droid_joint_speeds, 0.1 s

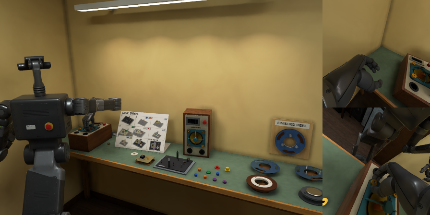R joints 77 36 -87 77 116 -95 -109, 421 -173 155, 0 1 -100, -86 50 0, 18, tips 15 31 124, 24 64 126, 6 63 126, -10 40 66, -22 39 59. L joints 5 24 -9 138 25 -79 67, 403 131 221, 25 -66 -71, -94 -35 0, 29, tips 15 -25 124, 24 -68 125, 6 -69 126, -10 -40 66, -21 -39 60. Torso joints 369. Base. Camera -1505 -610 836, 96 -7 -26, -8 -100 -2

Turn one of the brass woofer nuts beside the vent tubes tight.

[-0.03, 0.10, 0.04, 0.09, 0.02, 0.17, 0.28, 0.84, 0.005, 0.009, -0.014, 0.001, -0.026, -0.004, 0.000, -0.021, -0.007, 0.000, 0.000, 0.000, 0.000, 0.000, 0.000, 0.00, 0.00, 0.00, 0.01, 0.00, 0.00, 0.00, 0.70, 0.000, 0.000, 0.000, 0.000, 0.000, 0.000, 0.000, 0.000, 0.000, 0.000, 0.000, 0.000, 0.000, 0.000, 0.000, 0.000, 0.000, 0.000, 0.00]
